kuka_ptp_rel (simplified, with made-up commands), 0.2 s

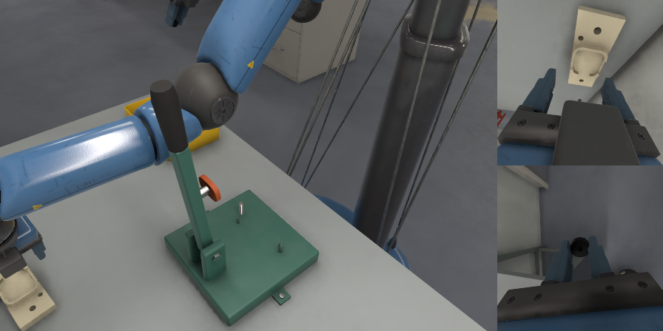R joints -2 13 103 0 -90 -155, 598 -200 134, 44 1 -90, -35 -92 -19, 27. L joints 57 34 60 21 -90 99, 452 645 61, 34 -15 -93, 40 92 0, 72. Torso joints 707. Base. Camera -19 855 590, 25 -71 -66, -94 -33 1

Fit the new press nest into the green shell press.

R: PTP_REL {A1 0.03, A2 -0.04, A3 0.07, A4 0.02, A5 -0.02, A6 -0.02}
R: GRIP(23.9)
L: PTP_REL {A1 0.07, A2 1.76, A3 -6.63, A4 0.12, A5 4.53, A6 -1.85}
